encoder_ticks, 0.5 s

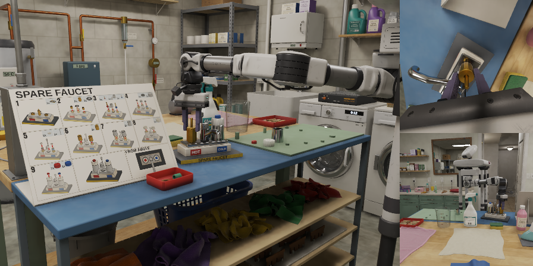R joints -80 98 92 70 82 91 65, 686 440 970, 0 0 -100, 82 57 0, 35. Torso joints 650. Base. Camera -339 1082 1208, 82 -54 -21, -55 -84 1
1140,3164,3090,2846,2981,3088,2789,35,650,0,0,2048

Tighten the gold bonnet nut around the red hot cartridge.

1139,3155,3076,2847,2993,3096,3235,0,650,0,0,2048
